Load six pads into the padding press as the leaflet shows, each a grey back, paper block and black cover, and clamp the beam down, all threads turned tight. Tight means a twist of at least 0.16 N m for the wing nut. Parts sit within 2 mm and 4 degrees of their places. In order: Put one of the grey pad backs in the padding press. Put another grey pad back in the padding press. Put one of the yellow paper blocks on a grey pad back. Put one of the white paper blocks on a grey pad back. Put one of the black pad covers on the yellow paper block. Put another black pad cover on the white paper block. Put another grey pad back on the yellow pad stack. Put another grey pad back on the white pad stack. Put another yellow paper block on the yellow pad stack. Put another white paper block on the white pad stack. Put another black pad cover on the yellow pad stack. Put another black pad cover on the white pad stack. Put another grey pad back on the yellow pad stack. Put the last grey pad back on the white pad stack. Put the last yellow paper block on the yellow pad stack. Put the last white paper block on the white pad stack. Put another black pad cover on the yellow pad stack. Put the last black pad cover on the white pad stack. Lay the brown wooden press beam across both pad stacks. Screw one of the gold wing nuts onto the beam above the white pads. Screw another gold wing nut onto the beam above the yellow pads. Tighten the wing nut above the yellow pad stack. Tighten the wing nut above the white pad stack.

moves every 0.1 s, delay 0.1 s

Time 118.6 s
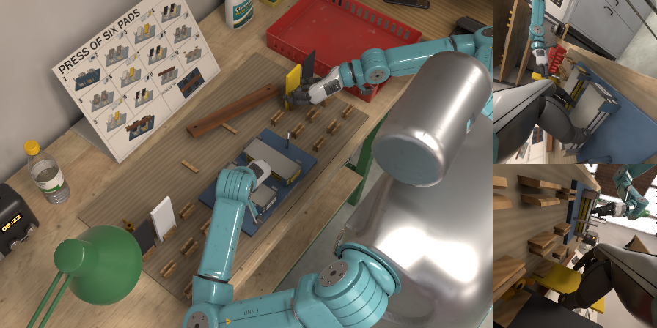C556 R535778501429548551441499419035t515512624i515581625m506543574e652734496 L506784428475594523439503421034t515487624i515421626m507456567e490762333

Rt500502500i500497500 Lt500502500i500498500
Rt500505500i500496500m500500497 Lt500503500i500498500
Rt500507500 Lt500502500i500498500
Ri501496500m500500497 Lt500501500i500498500m500500503
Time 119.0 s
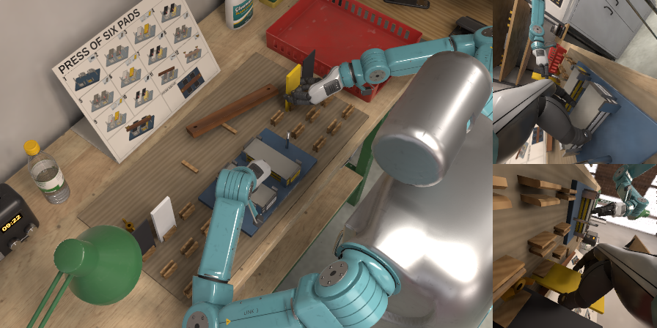C556 R535778501429548551441499419034t515512624i515579625m506543573e652734496 L506784428475594523439503421037t515490624i515418626m507456567e490762333

Rm500500497 Lm500500505
Ri501495500m500500497 Lm500500505
Lm500500504
hold
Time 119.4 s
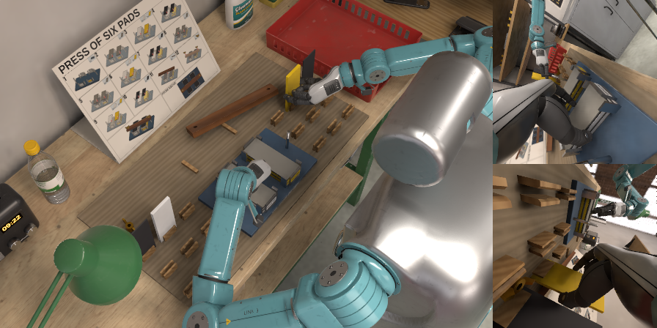C556 R535778501429548551441499419033t515513624i515579626m506543569e652734496 L506784428475594523439503421039t515491624i515417626m507456572e490762333

hold
R500492500t500509499i500491499m500501499 L500492500
R500482500499500499500t500511499i500489499m500500497 L499481500
R498474498497500497500t500512499m500500497 L494467497500500501500
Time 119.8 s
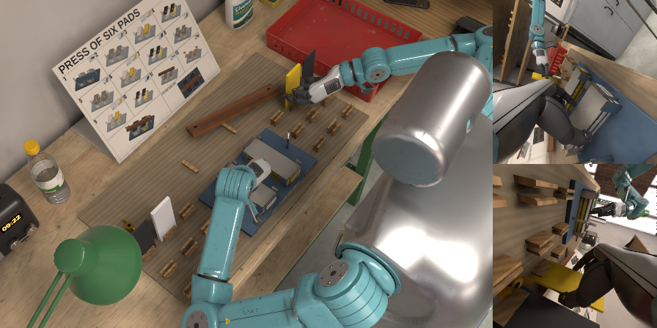C556 R535776501429548551441499419033t515513624i515579626m506544567e652733496 L505782428475594523439503421039t515491624i515417626m507456574e490762334

R496472495495500493500i501488499m500500497 L487458493501500503500
R493476492491500489500m500501498 L476460487503499507500
R491482490489500486500 L467468481506499510500
R491485489488500485500 L463482476509500513500
